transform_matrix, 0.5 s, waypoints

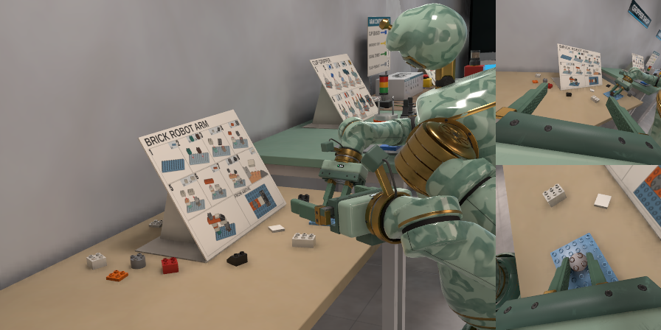R 444 -91 790, 10 58 -81, 98 -18 0, 30. L 268 391 972, 83 -56 -7, -56 -83 0, 110. Base. Camera -26 1174 1230, 47 -85 -23, -88 -48 -5
right matrix: 0.144 0.984 0.104 0.444 0.796 -0.178 0.578 -0.091 0.587 0.000 -0.809 0.790; gripper: 0.030
left matrix: 0.060 -0.557 0.829 0.268 -0.038 -0.831 -0.555 0.391 0.998 0.002 -0.070 0.972; gripper: 0.110
base: 0.000 0.000 0.000

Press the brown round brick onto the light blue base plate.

right matrix: 0.145 0.984 0.103 0.444 0.797 -0.178 0.577 -0.091 0.586 -0.002 -0.811 0.780; gripper: 0.021
left matrix: 0.059 -0.557 0.829 0.268 -0.038 -0.831 -0.555 0.391 0.998 0.002 -0.070 0.972
